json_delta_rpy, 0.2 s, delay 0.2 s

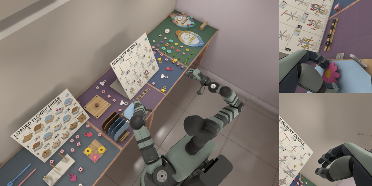R 421 -372 388, 71 0 -71, 71 0 71, 8, tips 12 29 105, 19 50 106, 5 49 105, -8 34 55. L 562 -54 36, 0 -1 -100, -89 45 0, 47, tips 12 -11 105, 20 -70 106, 5 -70 105, -8 -35 50. Base. Camera 29 432 1407, 40 -36 -84, -62 -78 4

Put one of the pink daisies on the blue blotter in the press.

{"left": {"position": {"x": 0.6, "y": 1.7, "z": 0.9}, "rotation": {"roll": 0.3, "pitch": -0.3, "yaw": 6.5}, "grip": 0.64}}
